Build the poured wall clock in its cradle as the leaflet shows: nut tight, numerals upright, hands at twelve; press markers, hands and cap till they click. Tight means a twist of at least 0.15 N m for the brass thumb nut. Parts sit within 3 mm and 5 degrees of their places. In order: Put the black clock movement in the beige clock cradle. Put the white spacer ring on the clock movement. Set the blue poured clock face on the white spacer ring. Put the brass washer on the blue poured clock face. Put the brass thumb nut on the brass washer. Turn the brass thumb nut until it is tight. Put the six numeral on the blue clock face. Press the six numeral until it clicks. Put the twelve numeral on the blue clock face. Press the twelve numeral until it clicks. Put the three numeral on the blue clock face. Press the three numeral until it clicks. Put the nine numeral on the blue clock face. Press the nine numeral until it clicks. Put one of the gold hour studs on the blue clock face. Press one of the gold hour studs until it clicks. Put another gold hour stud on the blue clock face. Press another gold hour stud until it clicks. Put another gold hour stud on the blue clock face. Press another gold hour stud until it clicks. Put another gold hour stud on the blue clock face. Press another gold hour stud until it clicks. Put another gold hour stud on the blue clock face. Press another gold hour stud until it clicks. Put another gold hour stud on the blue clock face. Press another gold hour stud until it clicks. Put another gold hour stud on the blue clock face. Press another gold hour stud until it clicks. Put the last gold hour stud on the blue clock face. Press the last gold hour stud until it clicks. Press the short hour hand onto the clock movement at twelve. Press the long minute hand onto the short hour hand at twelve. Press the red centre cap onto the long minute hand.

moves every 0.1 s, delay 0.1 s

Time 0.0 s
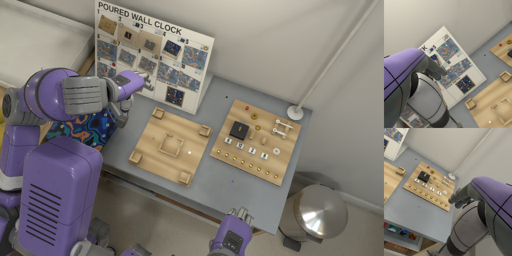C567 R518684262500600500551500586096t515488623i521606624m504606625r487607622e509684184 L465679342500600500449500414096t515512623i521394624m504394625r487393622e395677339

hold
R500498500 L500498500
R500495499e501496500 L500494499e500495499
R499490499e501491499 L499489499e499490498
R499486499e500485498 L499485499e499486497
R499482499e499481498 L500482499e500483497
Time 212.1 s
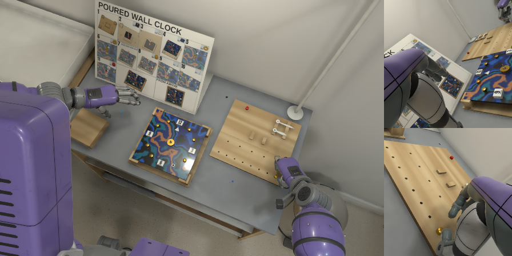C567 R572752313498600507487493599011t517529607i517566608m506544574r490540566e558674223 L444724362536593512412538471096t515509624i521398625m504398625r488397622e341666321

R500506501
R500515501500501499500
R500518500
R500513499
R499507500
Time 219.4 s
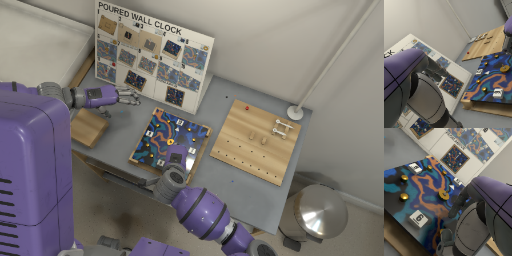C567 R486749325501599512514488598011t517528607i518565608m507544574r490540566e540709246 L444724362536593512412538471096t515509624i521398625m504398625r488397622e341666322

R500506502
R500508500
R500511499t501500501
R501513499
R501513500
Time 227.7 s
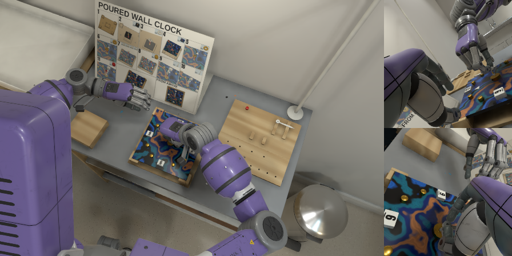C567 R483746342495600504426493567002t518534607i518557608m507544564r490543557e543698263 L458737369563577489425564513030t515476624i521430626m504431626r488430622e367699324

R500508500t503523485i505479485m500500499
R500508500
R500507500
R500507500
R500505501
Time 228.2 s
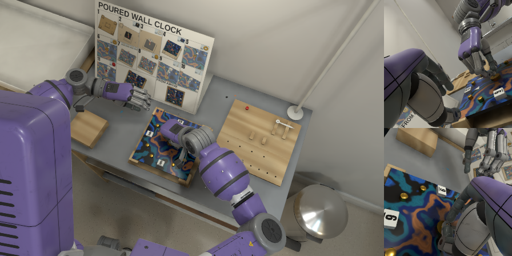C567 R483749342495600505428493569002t518534607i518557608m507544563r490543556e542700262 L458737368563577489425564513030t515476624i521430626m504431626r488430622e367699324

hold
hold
R500504501500495500500 L500500501
R500504501500491500500
R500504501500493500500
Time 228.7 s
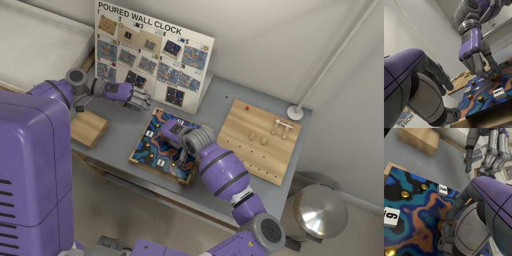C567 R483749342495600505426493567002t518534607i518557608m507544563r490543556e542700262 L458737368563577489425564513030t515476624i521430626m504431626r488430622e367699324

hold
hold
R500507501
R500509501
R500510501499500499500
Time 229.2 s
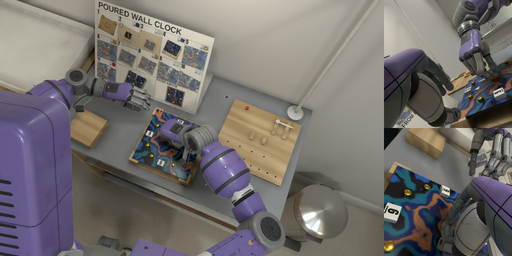C567 R482749342494600505423493563002t518534607i518557608m507544563r490543556e542700263 L458737368563577489425564513030t515476624i521430626m504431626r488430622e367699324

R500511501
hold
hold
R500507500t501512494i502489494
R500503500t500500501i500499500
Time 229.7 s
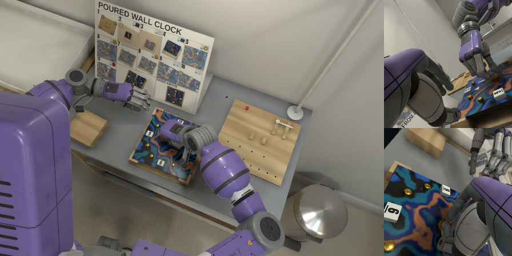C567 R482750342495600504423493563002t518534606i518557608m507544563r490543556e541700263 L458737368563577489425564513030t515476624i521430626m504431626r488430622e367699324

R500501501t500499500i500501500
R500500501t500498500i500502500
R500499500t500497500i500503500
R500497500t500497500i500503500
R500492500t499497500i499506500m500499504r500499504
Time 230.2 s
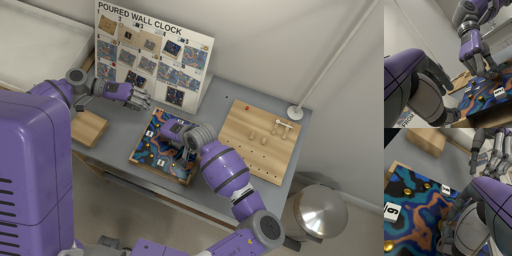C567 R482750342495600504422494563005t518532606i518559608m507544563r490543556e542700263 L458737369563577489425564513030t515476624i521430626m504431626r488430622e367699324

R502488500500501500500m500499507r500498506
R514486503500506500500m499499508r500498507e508490496
R528486506500513500500m499500506r500499505e512488491
R537491508500517500500m500500504r500500504e512490487
R539498508500518500500e509493486
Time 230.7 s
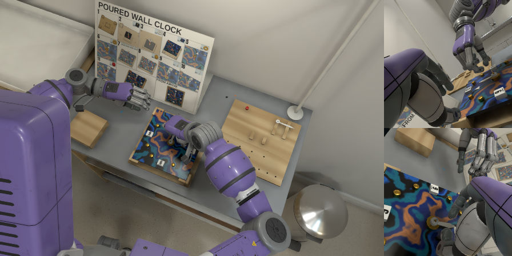C567 R489743344496600504429494570010t518529606i517565608m506543571r490540564e545696261 L458737369563576489425564513030t515476624i521430626m504431626r488430622e367699324

R540500509500518500500
R540501509500518500500
R542501509500519500500m500500501
R540500508500519500500
R540500508500519500500
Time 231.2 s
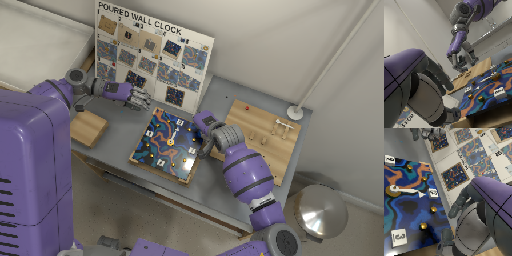C567 R511743349497600505457494590010t518529606i517565608m507543574r490541566e549693255 L458737369563577489425564513030t515476624i521430626m504431626r488430622e368699324

R540501509500519500500
R541500509500519499500
R540500509500518499500
R540500509501518500500
R541501509500519500500
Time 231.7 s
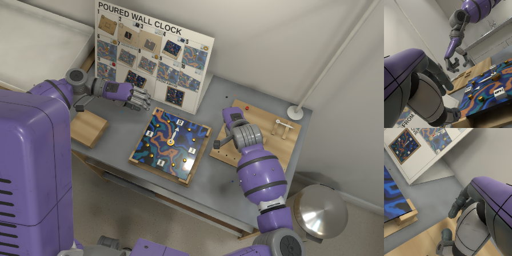C567 R532743353499600506491494599010t518529606i517565608m507543574r490541566e550692253 L458737369563577489425564513030t515476624i521430626m504431626r488430622e368699324

R540500508500519499500
R539500509500519499500
R539500509500518499500e498498510
R540500509500518499500e497497512
R540500509500519499500e495499514
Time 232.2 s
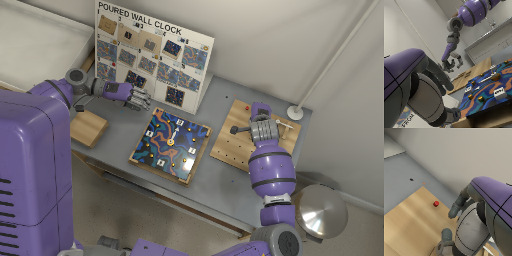C567 R555743358501600506526494596010t518529606i517565608m507543574r490541566e549692257 L458737369563577489425564513030t515476624i521430626m504431626r488430622e368699324

R540501509500519500500e493499517
R539506509500517500500
R536512509501514499500
R524521506500511499500
R511524503500508499500
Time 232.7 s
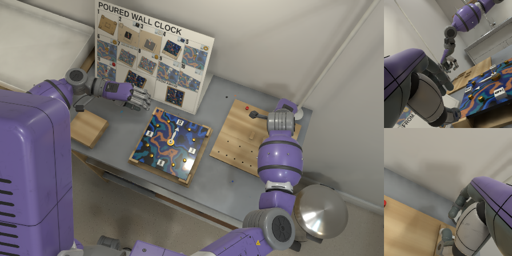C567 R576746362502600505555495583010t518529606i517565608m507543574r490541566e545691267 L458737369563577489425564513030t515476624i521430626m504431626r488430622e367699324

R503517501
hold
hold
hold
R500506500
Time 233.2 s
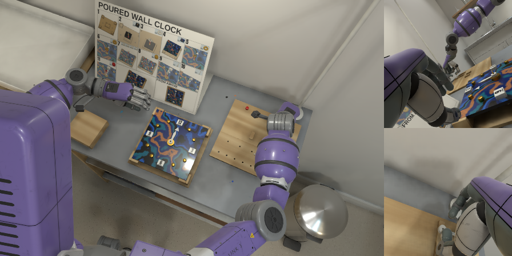C567 R579752363503600505561494579010t518529606i517565608m507543574r490541566e541693270 L458737369563577489425564513030t515476624i521430626m504431626r488430622e367699324

R500511500
R500511500
R500507500
R500503500
R500501500
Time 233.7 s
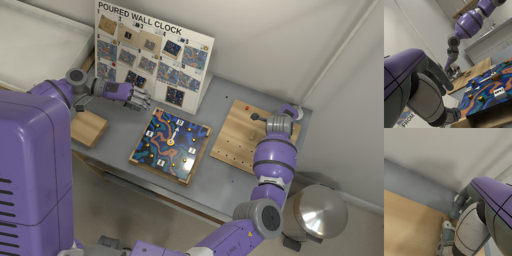C567 R579756363503600505561494579010t518529606i517565608m507543574r490541566e540694271 L458737369563577489425564513030t515476624i521430626m504431626r488430622e368699324

hold
hold
Rt500505500i501495500
hold
Ri501495500
Rt500502500i500495500
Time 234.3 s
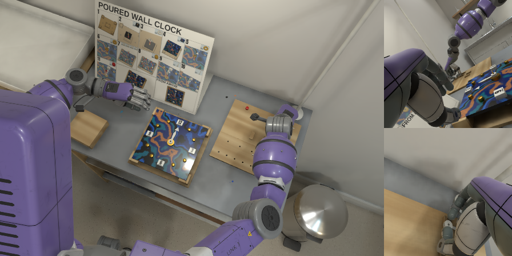C567 R579757363503600505561494579004t518533606i518561608m507543574r490541566e540695271 L458737369563577489425564513030t515476624i521430626m504431626r488430622e368699324

Ri500495500
Rt500498500i500499500
Rt500500499i500498498m500501499r500500499
R500501500t501502498i501497498m500500497r500500497
R500499500i501498498
